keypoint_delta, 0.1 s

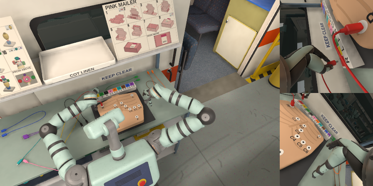R 34 964 758, 0 100 0, -44 0 90, 81, tips 13 -10 103, 18 89 104, 3 90 105. L -361 996 845, -59 67 44, -53 9 -84, 2, tips 13 -28 104, 13 -47 105, 6 -38 52. Base. Camera 1096, -1 76 65, 100 2 0

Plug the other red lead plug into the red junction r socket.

R500500500501500500501500500 L500501499503501505498501497t503478491i505522489m500500500 B500500500
